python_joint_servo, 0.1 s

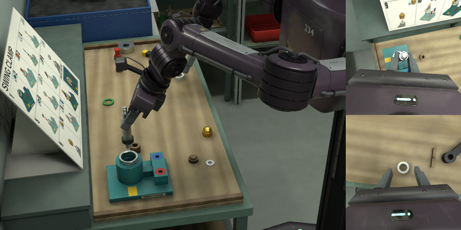R joints 101 139 -107 136 -61 -11 -97, 277 -455 60, 45 -1 -89, -2 -100 0, 56. L joints 107 18 -98 92 -65 -7 -42, 575 -44 194, 45 -24 -86, -47 -88 0, 21. Torso joints 727. Base. Camera 832 1047 1010, -26 -77 -58, -94 35 -3
right.servo_j([1.756, 2.423, -1.866, 2.370, -1.073, -0.191, -1.688])
right.gripper.move(0.056)
left.servo_j([1.874, 0.306, -1.711, 1.611, -1.141, -0.114, -0.736])
left.gripper.move(0.021)
torso.move(0.727)
base.move(0.000, 0.000, 0.000)

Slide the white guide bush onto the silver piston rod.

right.servo_j([1.756, 2.424, -1.865, 2.369, -1.073, -0.190, -1.688])
left.servo_j([1.869, 0.331, -1.726, 1.618, -1.130, -0.120, -0.740])
left.gripper.move(0.000)
